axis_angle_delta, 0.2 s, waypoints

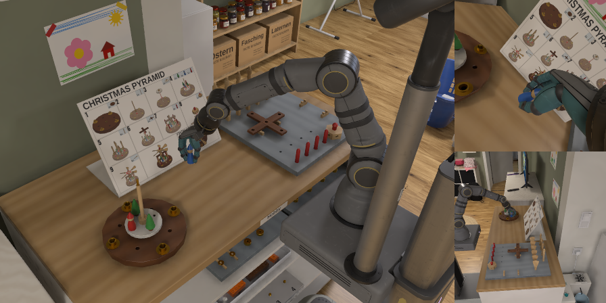R 482 233 132, -16 9 -98, 98 14 -15, 15, tips 13 25 104, 20 53 105, 5 52 105. Base. Camera -308 861 971, 56 -54 -63, -69 -72 1

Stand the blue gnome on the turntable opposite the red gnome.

position: -1.3 7.8 0.5; rotation: -0.26 -0.79 -0.55 2.7; gripper: 0.0; thumb: 0.0 1.1 -0.3; index: -0.1 -0.4 -0.1; middle: 0.0 -0.6 -0.2
base: 0.0 0.0 0.0
